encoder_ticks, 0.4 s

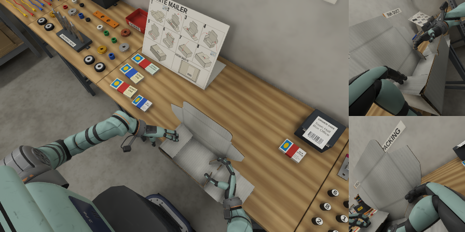R joints 4 19 -15 101 112 -42 13, 425 -68 919, -3 100 -6, 100 3 9, 61, tips 15 3 104, 17 76 105, 6 76 105. L joints 6 34 -15 130 67 -76 21, 380 138 908, 11 -27 -96, -75 61 -26, 81, tips 13 11 103, 18 -88 105, 3 -88 105. Torso joints 283. Base. Camera 238 -137 1678, 29 38 -88, 69 -72 -8
2091,2264,1881,3202,3327,1566,2199,61,15,3,104,17,76,105,6,76,105,2111,2431,1882,3529,2809,1188,2285,81,13,11,103,18,-88,105,3,-88,105,283,0,0,2048

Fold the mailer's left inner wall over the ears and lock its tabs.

2093,2264,1880,3194,3327,1564,2199,63,5,1,103,17,77,105,-1,75,105,2122,2439,1872,3519,2810,1195,2251,76,13,6,105,18,-83,105,3,-83,105,283,0,0,2048
